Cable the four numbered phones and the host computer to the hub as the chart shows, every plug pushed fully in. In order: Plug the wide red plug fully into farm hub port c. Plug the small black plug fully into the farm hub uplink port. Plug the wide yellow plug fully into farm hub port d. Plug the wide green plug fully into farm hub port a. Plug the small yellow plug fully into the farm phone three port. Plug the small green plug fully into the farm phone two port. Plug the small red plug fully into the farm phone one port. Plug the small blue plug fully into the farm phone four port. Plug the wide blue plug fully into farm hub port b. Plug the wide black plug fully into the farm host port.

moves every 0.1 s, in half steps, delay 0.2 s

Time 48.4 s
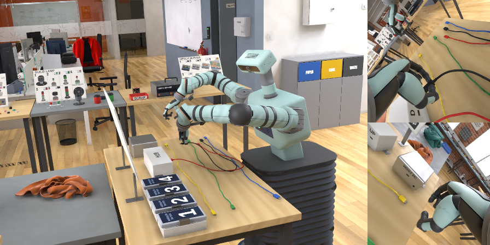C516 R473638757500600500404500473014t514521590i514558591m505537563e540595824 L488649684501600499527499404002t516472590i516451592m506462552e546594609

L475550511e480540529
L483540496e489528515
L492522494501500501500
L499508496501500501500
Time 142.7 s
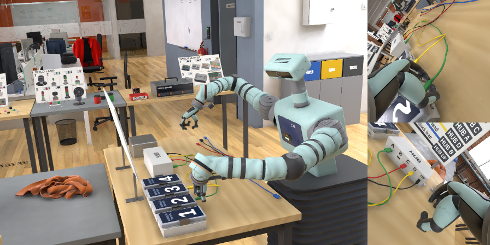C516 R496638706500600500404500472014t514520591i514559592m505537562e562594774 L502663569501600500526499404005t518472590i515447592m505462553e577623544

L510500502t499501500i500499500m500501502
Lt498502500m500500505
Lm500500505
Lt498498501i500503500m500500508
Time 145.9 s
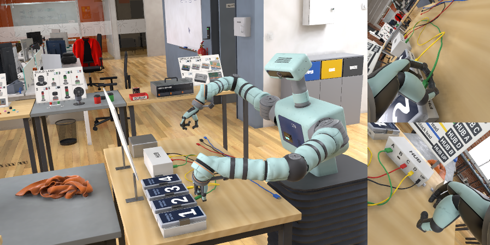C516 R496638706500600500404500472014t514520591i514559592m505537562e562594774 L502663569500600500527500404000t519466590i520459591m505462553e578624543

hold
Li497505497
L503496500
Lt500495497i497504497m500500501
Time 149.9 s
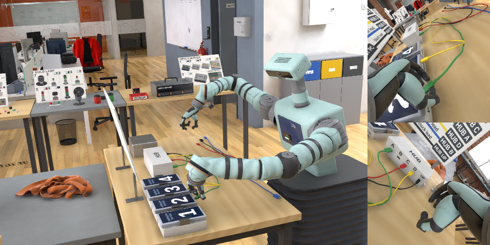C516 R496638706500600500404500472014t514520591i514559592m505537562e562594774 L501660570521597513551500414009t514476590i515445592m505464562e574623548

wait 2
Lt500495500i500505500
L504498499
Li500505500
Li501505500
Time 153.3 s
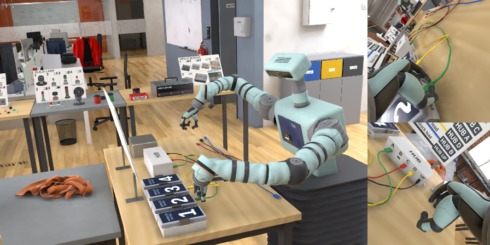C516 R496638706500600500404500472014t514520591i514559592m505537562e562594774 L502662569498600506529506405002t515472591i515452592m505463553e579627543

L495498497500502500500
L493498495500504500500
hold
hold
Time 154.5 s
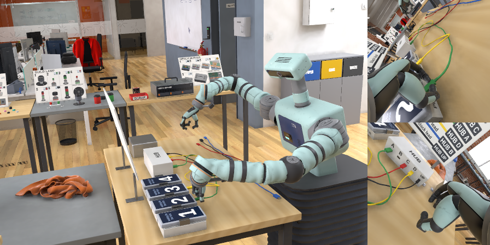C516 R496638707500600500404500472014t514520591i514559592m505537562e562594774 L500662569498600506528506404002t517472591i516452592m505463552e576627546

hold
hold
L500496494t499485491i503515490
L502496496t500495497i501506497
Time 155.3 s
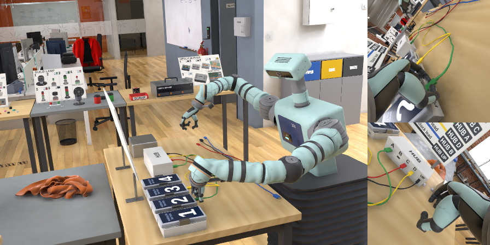C516 R496638706500600500404500472014t514520591i514559592m505537562e562594774 L499662568498600506528506404003t518472591i516450593m505463552e576626546

L510498502497500500500i500498499
L515500505t500501500i500498499
L521500505496502498500i500499500
L521500505493502498500i500499500m500500501
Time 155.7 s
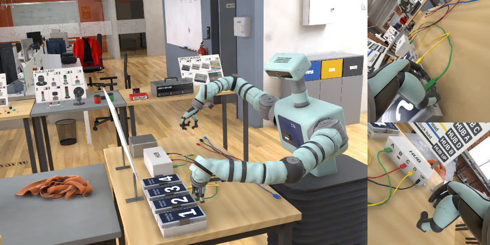C516 R496638706500600500404500472014t514520591i514559592m505537562e562594774 L500662568499600505528505404007t517475591i516448592m505463552e577626545

L518500505493500498500t499500500m500501502
L515500505496500498500m500501503
Lt498499500i499500500m500500505
Lm500500505
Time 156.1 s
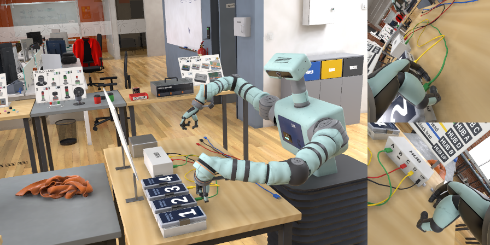C516 R496638706500600500404500472014t514520591i514559592m505537562e562594774 L504663569500600500527500404008t517475591i516447592m505463554e580627542

Lm500500505
Lm500500504
Lt499498500i500503500m500500504
Lt499496500i501506500
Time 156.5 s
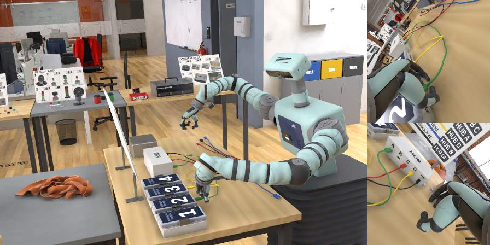C516 R496638706500600500404500472014t514520591i514559592m505537562e562594774 L505663570500600500527500404007t515474591i515447592m505464559e580627542

L501498501
Li501506500
Lt500498500i501506499
L504496502t500498500i500506499
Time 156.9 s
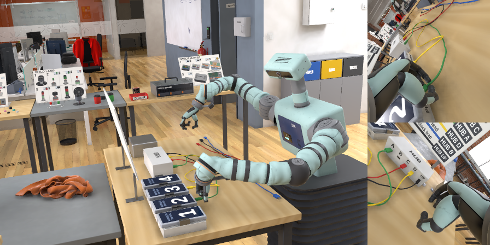C516 R496638706500600500404500472014t514520591i514559592m505537562e562594774 L504663570500600500527500404001t514471591i515452592m505464563e580627542

Lt500497500i500501500
Lt500499499i500502499
L503496500t501496498i501505497m500500498
L500496500t501493496i502509495m500500497
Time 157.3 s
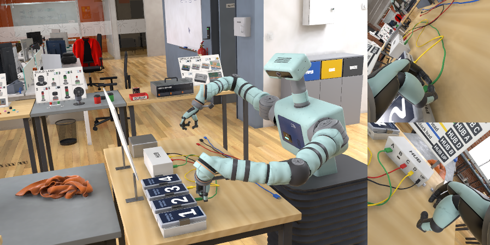C516 R496638706500600500404500472014t514520591i514559592m505537562e562594774 L504663570500600500527500404000t514470591i516455593m506464563e580627542

L497494497t501492496i502509495
L497494497m500500497
L495496497m500500497
L492498497
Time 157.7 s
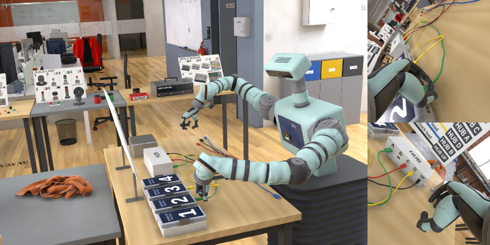C516 R496638706500600500404500472014t514520591i514559592m505537562e562594774 L504663570500600500527500404000t515469590i516457592m506463560e580627542

L492498497m500500497
L490498495t500492496
L490498495
L490498495m500500498
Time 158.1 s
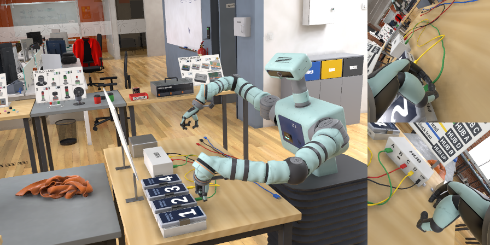C516 R497637706500600500404500472014t514520591i514559592m505537562e562594774 L503663570500600500527500404000t517470591i516457592m506463557e579627544

L492498497
L493498495
Lm500499498
hold
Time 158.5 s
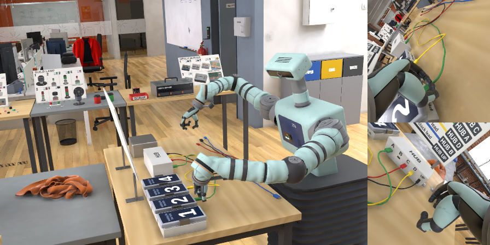C516 R497637706500600500404500472014t514520591i514559592m505537562e562594774 L502663569500600500527500404000t517470591i516457592m506463554e578627545

hold
L500498497t498493496i501506496m499500500
L506496500t497497498i500500498m500501504
Lt497502500i499493500m500501507
L506496500t498504500i499491500m500501505
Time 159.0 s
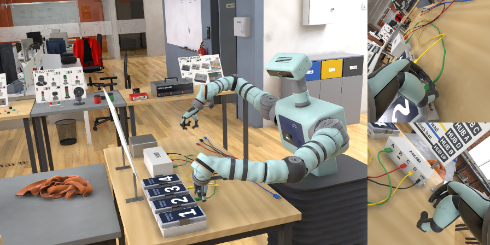C516 R496638706500600500404500472014t514520591i514559592m505537562e562594774 L502663569500600500527500404000t517469591i516457592m506462553e578627544

Lt498504501i499492501
Lt498504500m500500502
L504490502t499502500i500499500
L506482500m500500504
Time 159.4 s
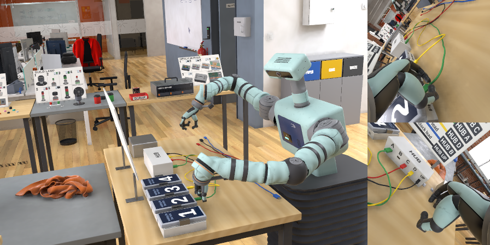C516 R496638706500600500404500473014t514520591i514559592m505537562e562594774 L503663569500600500527500404003t515472590i515449591m505464559e579627543

L510470502t500499500
L515464505
L513476502
hold
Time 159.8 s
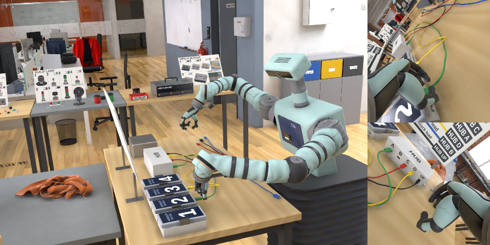C516 R496638706500600500404500472014t514520591i514559592m505537562e562594774 L504659570500600500527500404005t514474590i515448592m505464562e579625543

hold
hold
hold
R508500517500498500500t500501500 L510480502
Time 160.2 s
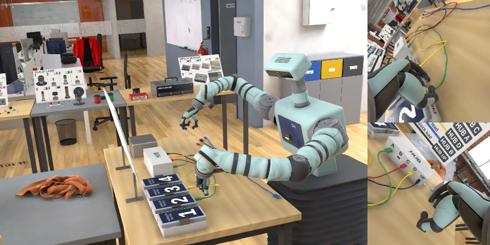C516 R496638706500600500404500472014t514520591i514559592m505537562e562594774 L505657570500600500527500404004t515473590i515448592m505464563e580624542

R512504537500494500500t500503499i500497499m500500499 L520462504
R518508556500490500500t500501500i500499500m500500501 L538450509500498500500
R521512572500488500500t500502499i500498499m500500499 L553446511500494500500t500504500i499497500
R525514585500486500500t500499500i500500501m500500501 L551456500500482500500t500507501i499494500
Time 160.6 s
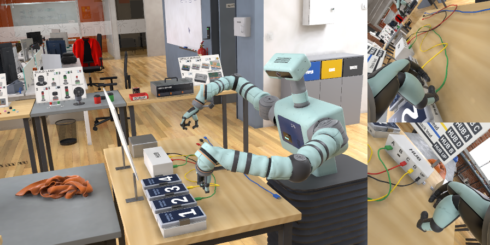C516 R497639710500600500404500470013t514521591i514558591m505537562e566593776 L506653570500600500527500404004t515473590i515448592m505464563e581622540

R526518592500484500500 L543472488501470499500
R523528589500484500500t500499500e562496512 L532484482501466499500t500504500
R521540580500484500500 L525490480501466499500
R515552556501486501500 L522494480501464499500
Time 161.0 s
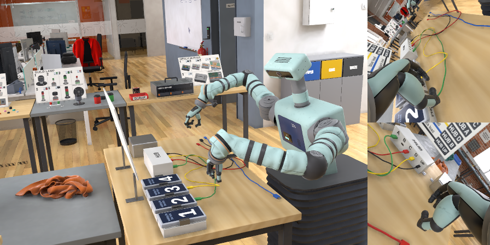C516 R502642728500600500408500460012t514522590i514557592m505537562e583589780 L517644571500600499540500408012t514478591i514443592m505464563e592618533

R508558533501488501500 L522492480500464500500
R505550512501492499500 L524492479500464500500
R503536503501496499500 L524492479501464501500
R503518500 L524490479501464501500
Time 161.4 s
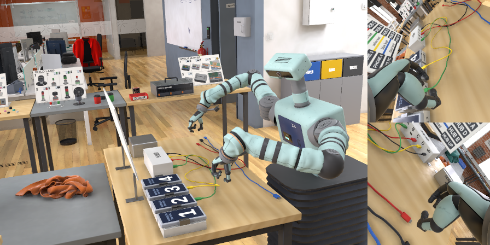C516 R505654741499600499413499451013t514521590i514557592m505537563e590590781 L521643566500600500563500423014t514479590i514442592m505464563e603615528

L524490479500466500500
L525492480500466500500
L524492481500464500500
L522490480501464499500
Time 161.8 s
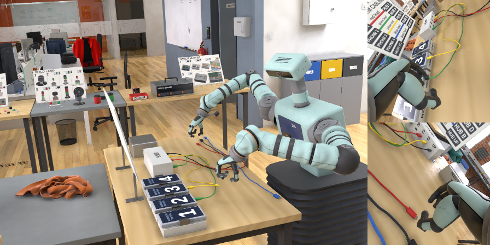C516 R505659741500600500414500449013t514521590i514557592m505537563e588590781 L526642562500600500582500443014t514479590i514442592m505464563e613611525

L523490477501464499500
L524492479500464500500
L524492481500464500500
L524492479500464500500
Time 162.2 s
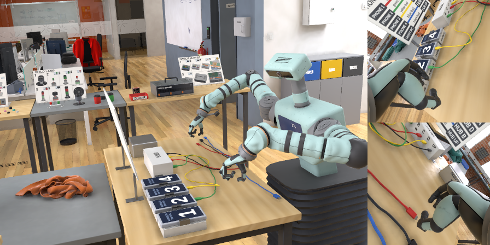C516 R505659741500600500414500449013t514521590i514557592m505537563e588590781 L531640557500600500595500468014t514479590i514442592m505464563e621605524

L524492479500464500500
L522492480500464500500
L522490480499466499500
L521490481499468499500
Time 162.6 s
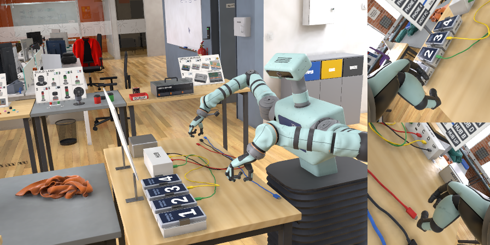C516 R505659741500600500414500449013t514521590i514557592m505537563e588590781 L536639553500600501600500495014t514479590i514442592m505464563e628601524

L519492483500472500500
L516494488500478500500
L512496492500484500500
L506496495500490500500
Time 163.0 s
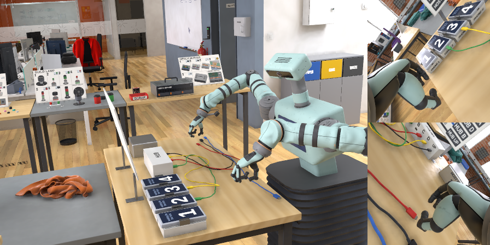C516 R505659741500600500414500449013t514521590i514557592m505537563e588590781 L540638548500600500598500520014t514479590i514442592m505464563e632598525

hold
hold
hold
hold
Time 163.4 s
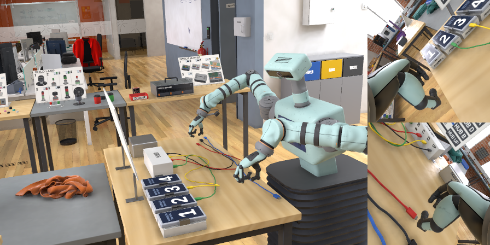C516 R505659741500600500414500449013t514521590i514557592m505537563e588590781 L541637547500600500596500528014t514479590i514442592m505464563e633597525

hold
R501498499
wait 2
R503496500
hold
R506504497t500501500i500498499m500500499
R512520495499506501500t500503499i500496498m500500498
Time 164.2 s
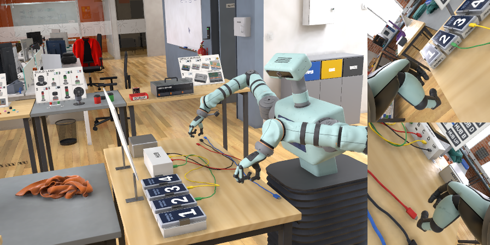C516 R505659741500600500414500449013t514521590i514557592m505537563e588590781 L541637547500600500596500527014t514479590i514442592m505464563e633597525

R515530492499508501500t500501500i500498499m500500499
R515532492500508500500t500503499i500497499
R510530493t500500501i500501501m500500501
R506526497500502500500
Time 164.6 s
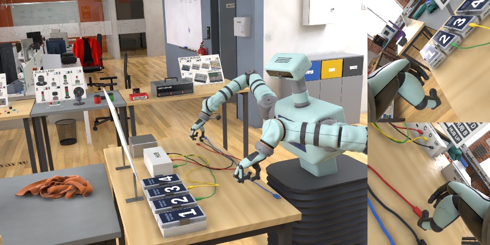C516 R507664740500600500412500453010t514523590i515555591m505537561e587590781 L541637547500600500596500527014t514479590i514442592m505464563e633597525

R503520500
R503514500
R503508500
hold
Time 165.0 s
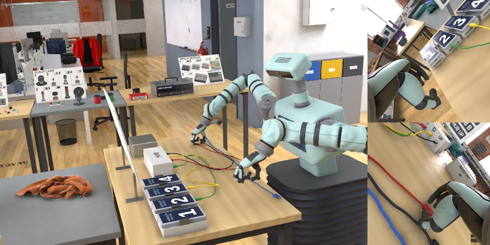C516 R508670739500600500411500454010t514523591i515555592m505537562e585591781 L541637547500600500596500527014t514479590i514442592m505464563e633597525

hold
Rt501503500i500498500
Rt500505500i500495500
hold
R501500501t500503500i500496501
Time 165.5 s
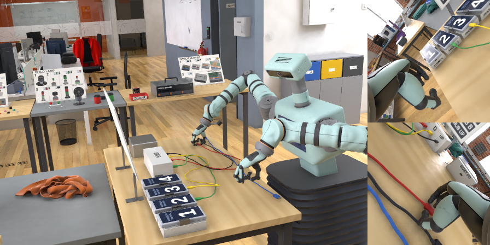C516 R508671739500600500411500454009t514523591i515555591m505537562e584591781 L541637547500600500596500527014t514479590i514442592m505464563e633597525

Ri500496501
Ri500496501
Rt500500499i500498499
Rt501505497i501494497m500500498
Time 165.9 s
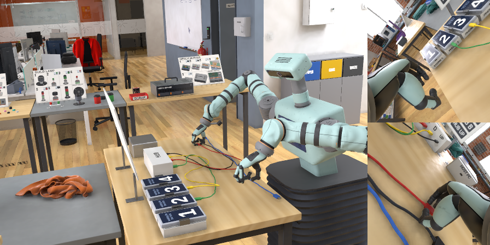C516 R508671739500600500411500454003t514527591i515551591m505537562e584591781 L541637547500600500596500527014t514479590i514442592m505464563e633597525

Rt501510495i502490495m500500497
R503498500t502511495i502490495
Rm500500497
Ri502490495m500500497
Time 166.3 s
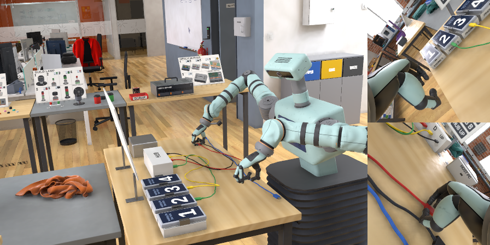C516 R508671739500600500411500454002t514527590i515549591m505537561e584591781 L541638547500600500596500527014t514479590i514442592m505464563e633597525

hold
Rm500500497
hold
R503496500t501513494i500488493m500500498
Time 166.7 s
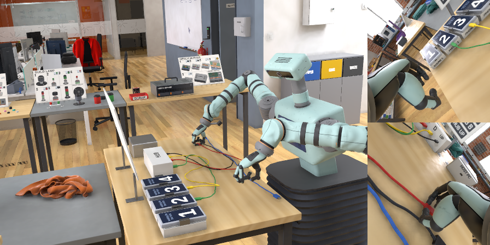C516 R508671739500600500411500454002t515528590i517548591m505537557e584591781 L541637547500600500596500527014t514479590i514442592m505464563e633597525

R503486500t502516492i501485491m500500498
R500470497t502517491
R496456490501498501500i502484490m500501498
R490446480501494501500i503484489
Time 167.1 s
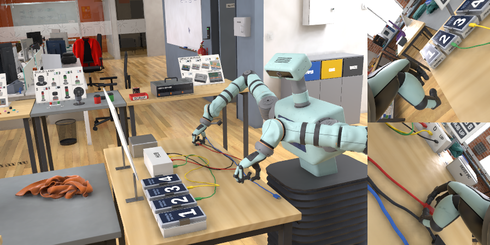C516 R508670739500600500411500454002t515528590i517548592m505537555e585590781 L541638547500600500596500527014t514479590i514442592m505464563e633597525

R479440462500488500500
R469438444499482499500 L503498500
R466440432500478500500
R468444422500476500500
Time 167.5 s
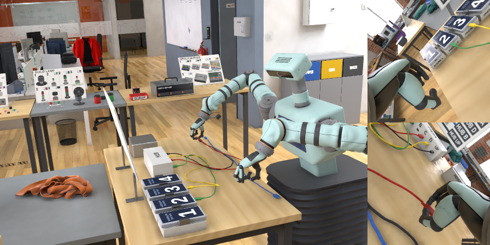C516 R505659734500600500413500450002t515528591i515548592m505538553e585590781 L541637547500600500596500527014t514479590i514442592m505464563e633597525

R481456413499474501500
R497470404499470501500
R510484400500468500500
R518494398500470500500
